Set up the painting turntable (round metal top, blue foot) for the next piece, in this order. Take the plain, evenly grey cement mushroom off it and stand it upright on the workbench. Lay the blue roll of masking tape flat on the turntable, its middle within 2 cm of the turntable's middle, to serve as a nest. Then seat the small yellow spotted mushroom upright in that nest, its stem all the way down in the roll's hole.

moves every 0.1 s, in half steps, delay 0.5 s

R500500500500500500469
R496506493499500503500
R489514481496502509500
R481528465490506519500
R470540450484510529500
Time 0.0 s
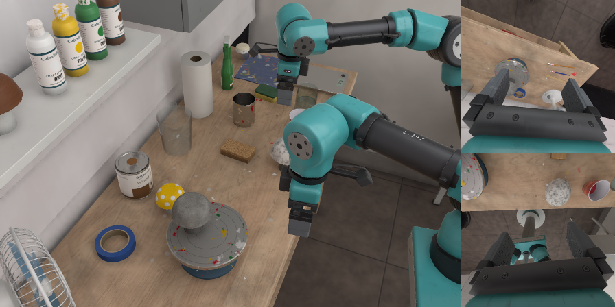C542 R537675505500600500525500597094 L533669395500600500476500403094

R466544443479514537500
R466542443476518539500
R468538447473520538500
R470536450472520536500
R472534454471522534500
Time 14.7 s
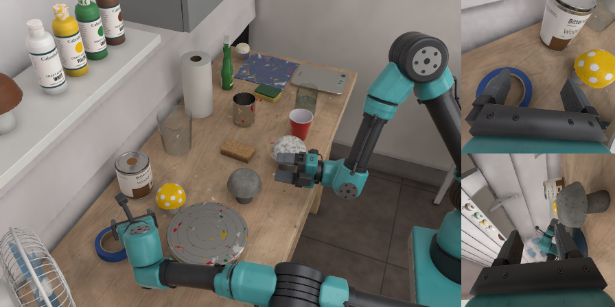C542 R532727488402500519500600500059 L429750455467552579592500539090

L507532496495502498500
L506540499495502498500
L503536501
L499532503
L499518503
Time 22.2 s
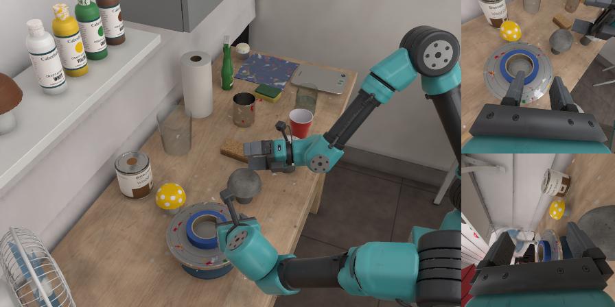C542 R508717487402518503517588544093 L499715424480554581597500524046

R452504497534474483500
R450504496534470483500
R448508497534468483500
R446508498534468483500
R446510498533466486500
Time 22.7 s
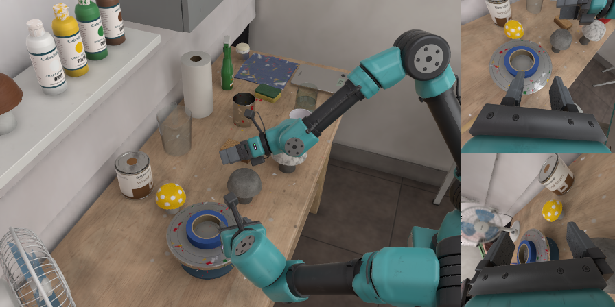C542 R494717486408537490518564575093 L501712419478554581597500526046

R443514497532464487500
R443516497530464488500
R451518497528468489500
R458522498523474492500
R459530495520472491500
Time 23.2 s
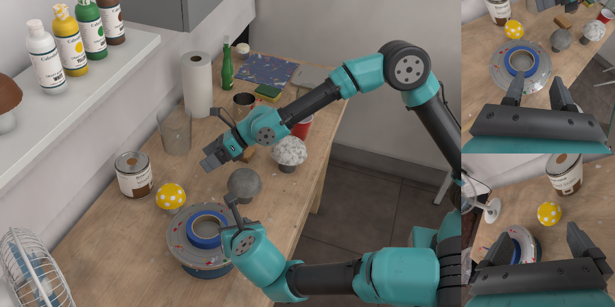C542 R479719485420556480500534594093 L501712419478554581597500526046

R457542496522470490500
R460552494520474491500
R466554492514478492500
R477542492507488496500
R488528495
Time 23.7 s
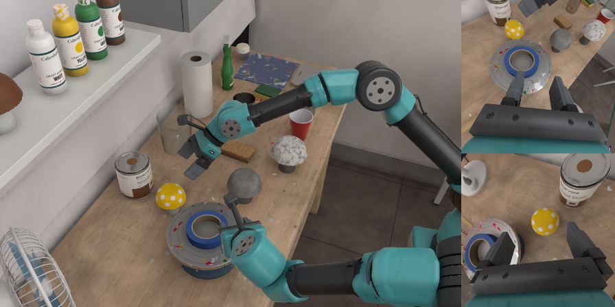C542 R465724484434570474472510596093 L501712419478554581597500526046

R495512498
hold
R500500500
hold
R500504500
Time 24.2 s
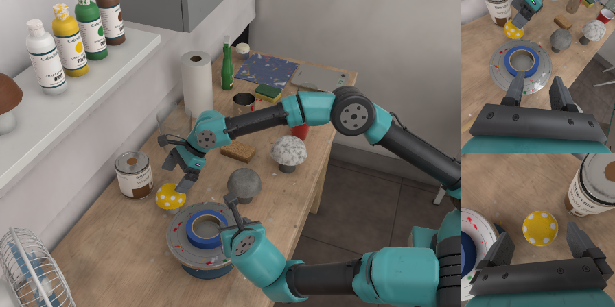C542 R457737483444578471455500589093 L501712419478554581597500526046

R498518496
R494534494
R491546491
R487548493
R487544493
R488536495
R491526496
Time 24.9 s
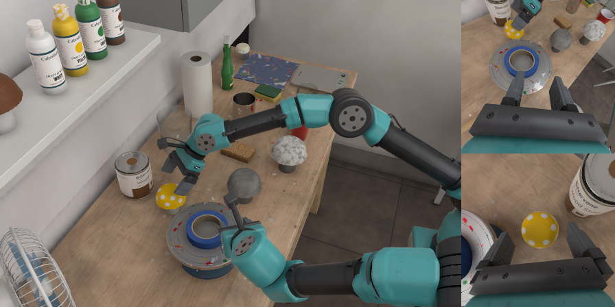C542 R456740482444578472455500589093 L501712419478554581597500526046

R495516498
hold
R499502498
hold
hold
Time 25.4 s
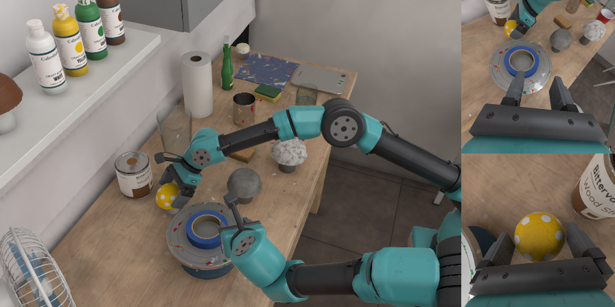C542 R453751480444578471455500589093 L501712419478554581597500526046

R500500500500500500460
R500500500500500500460
R500500500500500500460
hold
hold
hold
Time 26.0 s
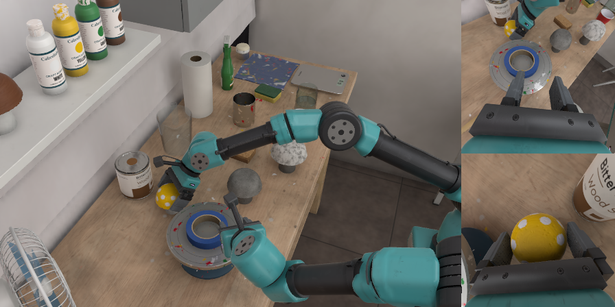C542 R452754480444578472455500589094 L501712419478554581597500526046

R501488497
R503472496
R504446495
R508424493
R511406487
R513402482500498500500
R521404472500496500500
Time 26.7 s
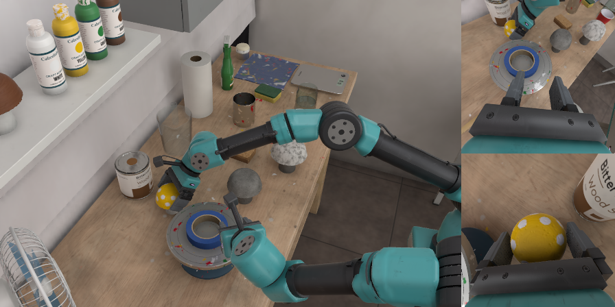C542 R452752479444578472455500589092 L501712419478554581597500526046

R530412459500494500500
R542430443500492500500
R549450432500492500500
R556468423500492500500
R560486419500492500500
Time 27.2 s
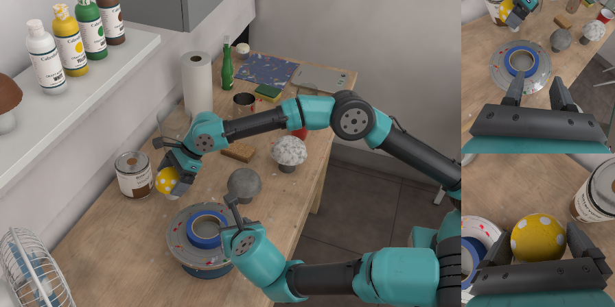C542 R455730476444578471454500589092 L501712419478554581597500526046

R559494420500492500500
R558498422500492500500
R550504434499494498500
R539508447
R525514466500498500500
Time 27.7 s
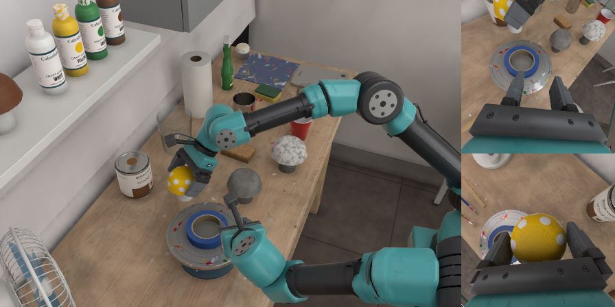C542 R468716458446578468448500586092 L501712419478554581597500526046

R514514483
R506508494
hold
hold
R499508503
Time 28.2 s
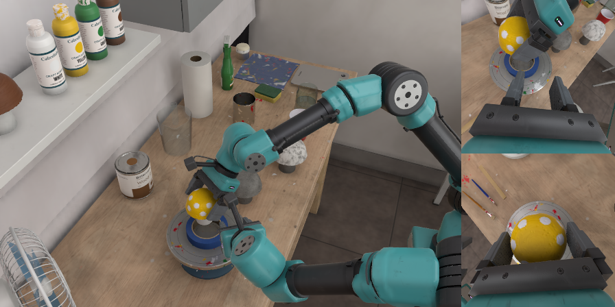C542 R481718440448578465444500583092 L501712419478554581597500526046

R497520504
R498528501
R500528500
R501528502
R501522502
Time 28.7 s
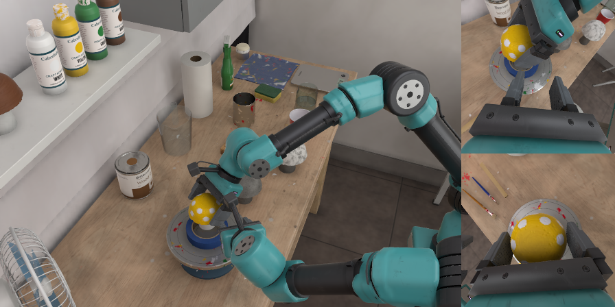C542 R482720438448578465444500583092 L501712419478554581597500526046

R500514500
R500508500
hold
hold
R500504500500500500510
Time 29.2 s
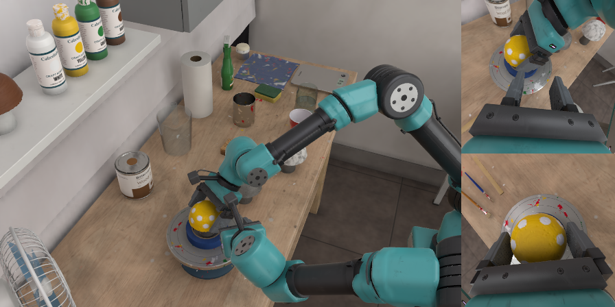C542 R482728439448578465444500583092 L501712419478554581597500526046

hold
hold
hold
hold
hold
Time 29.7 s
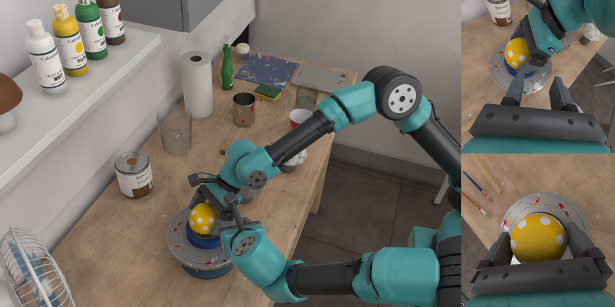C542 R482729439448578464444500583092 L501712419478554581597500526046

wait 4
R506488503
R511472508
R518446513
R525428516
R526416518
R522416515
R515422510
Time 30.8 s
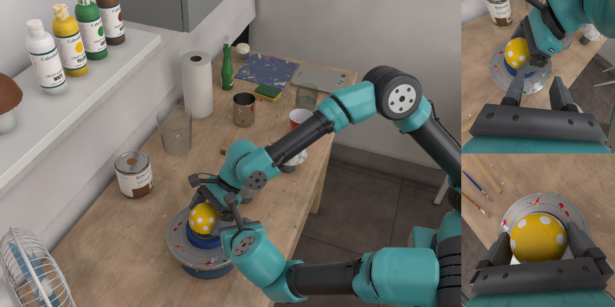C542 R482729439448578465444500583094 L501712419478554581597500526046

R506438503
R503458501
R500474500
R500488500
R500496500
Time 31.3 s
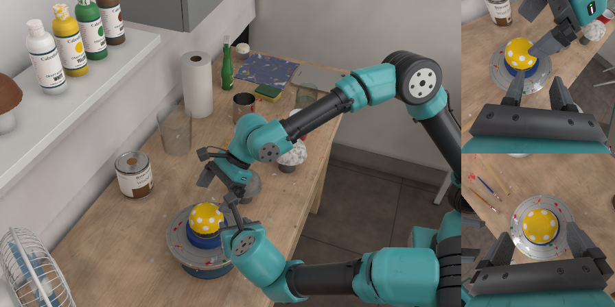C542 R488709443448578465444500583094 L501712419478554581597500526046

hold
hold
hold
hold
hold
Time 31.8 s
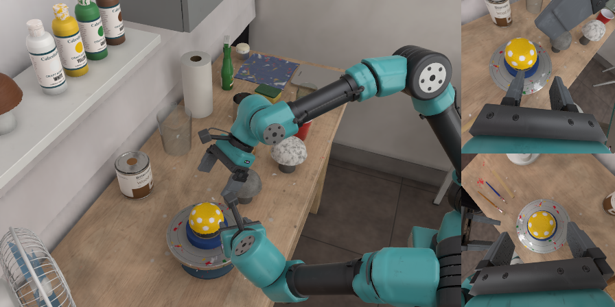C542 R489699444448578465444500583094 L501712419478554581597500526046

hold
hold
hold
hold
hold
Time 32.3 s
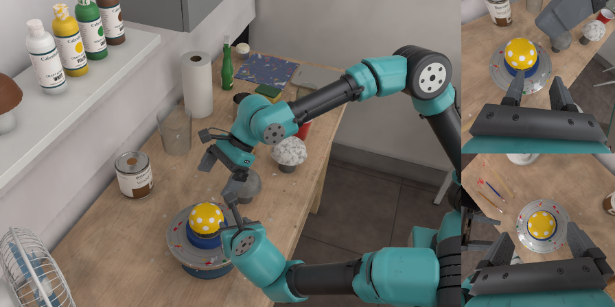C542 R489698444448578465444500583094 L501712419478554581597500526046

hold
hold
hold
hold
hold
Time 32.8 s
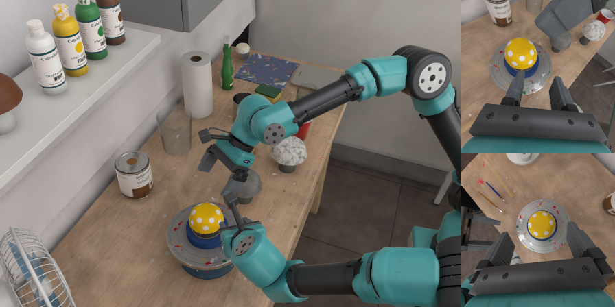C542 R489699444448578465444500583094 L501712419478554581597500526046

done
